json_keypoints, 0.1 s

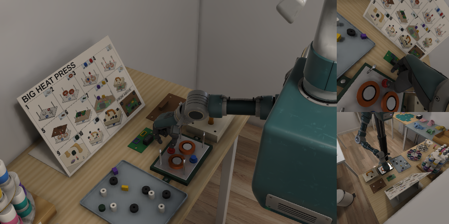R 485 -286 47, -1 0 -100, 100 -4 -1, 16, tips 14 24 124, 16 66 125, 7 44 74, -10 40 66, -21 39 60. Base. Camera 27 541 1024, 35 -66 -66, -88 -47 -1
{"arm": {"points": [486.1, -286.8, 166.5, 466.9, -285.7, 46.7, 503.2, -287.0, 46.4], "thumb": [14.4, 23.7, 123.9], "index": [15.5, 66.2, 125.3], "middle": [6.5, 43.8, 74.2], "ring": [-9.8, 39.9, 66.1], "little": [-21.0, 38.8, 60.1]}, "base": [0.0, 0.0, 0.000]}

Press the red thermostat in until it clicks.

{"arm": {"points": [482.7, -287.6, 167.5, 467.6, -287.0, 47.4, 498.6, -288.2, 47.5], "thumb": [15.5, 27.4, 124.1], "index": [15.5, 62.3, 125.3], "middle": [6.5, 43.9, 74.4], "ring": [-9.8, 40.0, 66.2], "little": [-20.7, 38.7, 60.0]}, "base": [0.2, -0.1, 0.000]}
